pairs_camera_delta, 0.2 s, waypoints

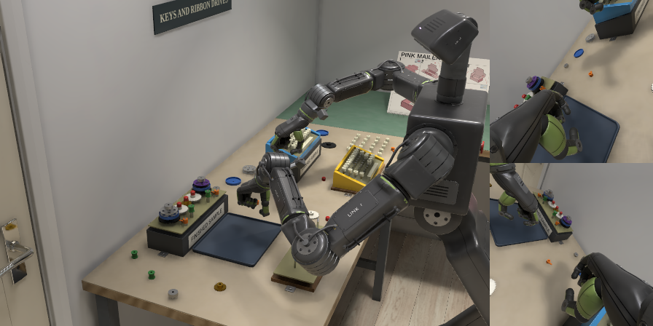R 136 -24 1810, -2 91 41, -99 3 -11, 10, tips 17 29 106, 17 65 108, 6 43 74, -10 40 66, -21 39 59. L 35 146 1630, 1 92 40, 57 33 -75, 15, tips 17 -25 106, 17 -68 108, 6 -43 74, -10 -40 66, -21 -39 60. Base. Camera 1687, 0 -91 -41

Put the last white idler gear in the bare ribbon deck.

R: position x=+16 y=-27 z=+43 rotation rx=+0.1 ry=-0.1 rz=-0.3 grip=+1 thumb thumb_x=+0 thumb_y=+0 thumb_z=+0 index index_x=+0 index_y=+0 index_z=+0 middle middle_x=+0 middle_y=+0 middle_z=+0 ring ring_x=+0 ring_y=+0 ring_z=+0 little little_x=+1 little_y=+0 little_z=+0 | L: position x=+2 y=+3 z=+24 rotation rx=+0.1 ry=+2.1 rz=+1.4 grip=+1 thumb thumb_x=+0 thumb_y=-1 thumb_z=+0 middle middle_x=+0 middle_y=+0 middle_z=+0 ring ring_x=+0 ring_y=+0 ring_z=+0 little little_x=+0 little_y=+0 little_z=+0 | base forward=+0 left=+0 turn_left=+0.0
